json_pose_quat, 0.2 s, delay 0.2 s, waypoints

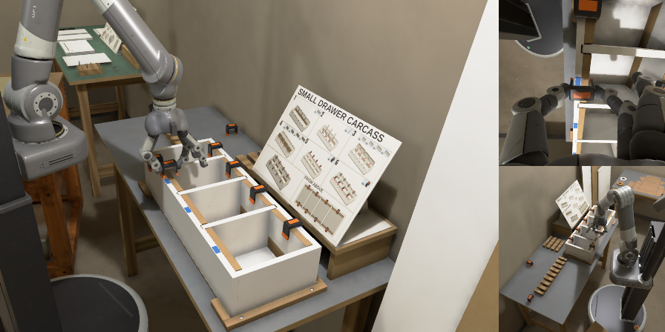R 277 -311 192, 2 -1 -100, 96 -28 2, 37, tips 0 -31 175, 30 95 176, 0 29 177, -30 95 176. Base. Camera -378 -1221 835, 64 58 -50, 69 -72 5
{"arm": {"position": [0.277, -0.311, 0.192], "rotation": [0.008, 0.799, 0.601, 0.006], "gripper": 0.037, "thumb": [0.000, -0.031, 0.175], "index": [0.030, 0.095, 0.176], "middle": [0.000, 0.029, 0.177], "ring": [-0.030, 0.095, 0.176]}, "base": [0.000, 0.000, 0.000]}

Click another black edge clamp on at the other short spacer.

{"arm": {"position": [0.277, -0.313, 0.192], "rotation": [0.009, 0.800, 0.600, 0.004], "gripper": 0.022, "thumb": [0.000, -0.003, 0.165], "middle": [0.000, -0.013, 0.158]}, "base": [-0.001, 0.000, 0.001]}
